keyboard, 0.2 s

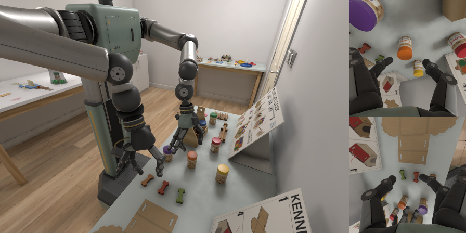R -72 395 328, 23 94 -25, -89 31 32, 52, tips 0 -36 145, 23 103 129, 0 34 146, -23 103 129. L 85 455 523, 18 94 -29, 87 -2 49, 66, tips 0 43 145, 23 -101 131, 0 -41 147, -23 -102 129. Base. Camera 566, 1 51 86, 100 -2 0

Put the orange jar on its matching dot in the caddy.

L> a1 f11 s6 x14 thumb 0 -7 0 middle 0 7 0
